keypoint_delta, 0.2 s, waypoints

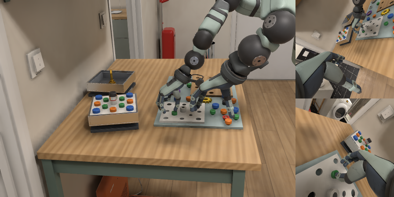R 51 520 1074, 1 100 1, -99 1 -11, 29, tips 13 18 104, 20 60 106, 5 60 106, -9 34 54. L 153 381 768, -1 100 0, 81 1 -59, 81, tips 13 10 103, 18 -89 104, 3 -89 105, -11 -90 102. Base. Camera 563, -2 40 91, 100 5 0

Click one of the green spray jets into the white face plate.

R501515500495500500504500501t500501500i500500500m500500500r500500500 L502499501499500500498500499 B500500500
